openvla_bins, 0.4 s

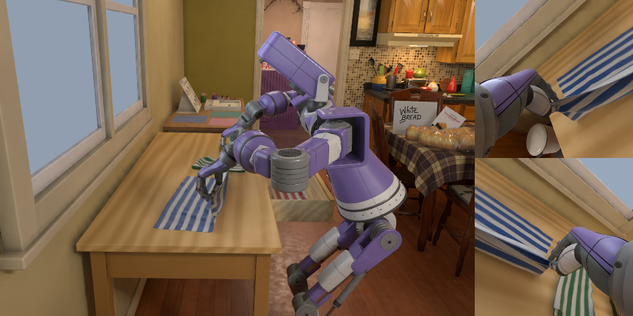R -35 -27 1790, -3 95 30, -99 -6 9, 0, tips 15 46 121, 21 57 125, 5 53 123, -13 53 122. L -89 124 1301, -2 95 30, 99 5 -10, 0, tips 16 -44 123, 21 -58 126, 4 -55 124, -13 -52 122. Base. Camera 1450, 2 -95 -30

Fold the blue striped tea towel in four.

96 126 134 130 130 127 0 128 128 128 128 128 128 128 128 128 128 128 128 95 129 130 130 128 129 0 128 128 128 128 128 128 128 128 128 128 128 128 128 128 128
